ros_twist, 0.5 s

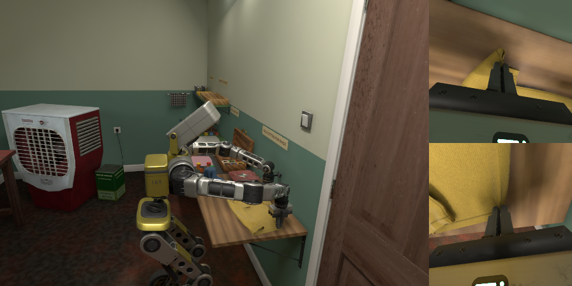R 536 -196 765, 3 1 -100, 99 14 4, 4. L 586 64 770, 11 1 -99, 8 -100 0, 4. Base. Camera -30 -1246 1570, 19 93 -31, 98 -19 3

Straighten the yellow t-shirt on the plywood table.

right_twist: {linear: {x: -0.015, y: -0.002, z: 0.017}, angular: {x: 0.03, y: -0.16, z: -0.01}}
right_gripper: {position: 0.000}
left_twist: {linear: {x: -0.063, y: -0.004, z: 0.057}, angular: {x: 0.02, y: -0.16, z: 0.00}}
left_gripper: {position: 0.004}
cmd_vel: {linear: {x: 0.000, y: 0.000}, angular: {z: 0.000}}
